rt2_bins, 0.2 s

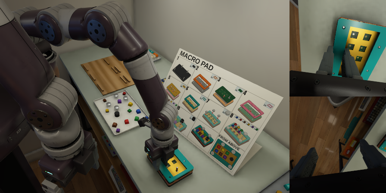R 327 -189 242, -1 0 -100, 30 95 0, 94. L 495 17 39, -1 0 -100, 79 61 -1, 22. Base. Camera 501 -426 683, -10 77 -63, 99 12 -1

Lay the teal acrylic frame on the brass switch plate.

0 128 128 128 128 128 128 0 128 129 127 128 128 128 255 128 128 128
